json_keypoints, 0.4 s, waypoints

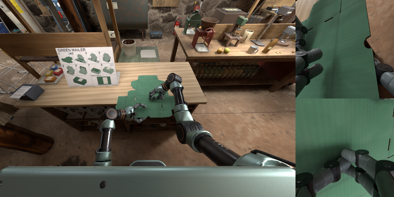R 584 -29 875, 0 59 -81, -3 81 59, 0, tips 0 -1 142, 12 4 146, -12 4 147. L 460 27 875, 35 -78 -51, -83 -1 -56, 60, tips 0 39 146, 12 -38 147, -12 -38 147. Base. Head 0 53. Camera 123 0 1485, 60 0 -80, 0 -100 0
{"right": {"points": [584.3, -99.3, 972.3, 584.4, -37.1, 869.2, 583.9, -20.9, 880.9], "thumb": [0.0, -1.2, 142.3], "index": [11.5, 3.9, 146.4], "middle": [-11.5, 3.7, 146.7]}, "left": {"points": [417.5, 120.5, 936.3, 426.7, 26.3, 852.4, 493.2, 26.9, 897.4], "thumb": [0.0, 39.4, 145.7], "index": [11.5, -37.9, 146.9], "middle": [-11.5, -37.9, 146.9]}, "base": [0.0, 0.0, 0.000], "head": [0.000, 0.926]}

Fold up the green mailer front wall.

{"right": {"points": [583.9, -98.5, 958.1, 583.0, -37.4, 854.3, 582.6, -21.1, 865.9], "thumb": [0.0, -2.5, 143.4], "index": [11.5, -2.8, 144.5], "middle": [-11.5, -2.9, 144.6]}, "left": {"points": [418.3, 119.3, 945.0, 429.6, 25.1, 861.6, 494.3, 26.3, 906.1], "thumb": [0.0, 37.3, 144.7], "index": [11.5, -38.2, 146.9], "middle": [-11.5, -38.2, 146.9]}}
